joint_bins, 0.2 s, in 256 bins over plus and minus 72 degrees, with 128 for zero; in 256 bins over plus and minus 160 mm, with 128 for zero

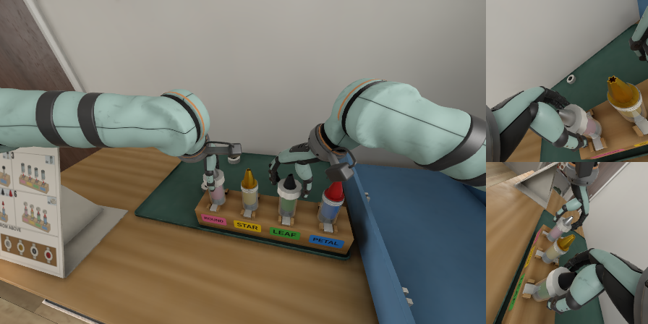R joints 99 47 -53 102 112 -87 43, 514 11 1008, 0 -1 -100, 49 87 -1, 57, tips 12 5 104, 18 74 105, 3 74 105. L joints 129 76 -95 122 108 -96 120, 518 186 1008, 0 -1 -100, -96 -28 1, 57, tips 13 -4 105, 18 -75 105, 3 -74 105. Torso joints 148. Base. Head 14 21. Camera 222 23 1275, 79 23 -57, 24 -97 -6

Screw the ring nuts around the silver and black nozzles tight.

125 120 136 110 156 116 79 181 128 128 128 128 128 128 128 128 128 143 112 110 118 151 111 175 183 128 128 128 128 128 128 128 128 128 128 128 128 128 128 128
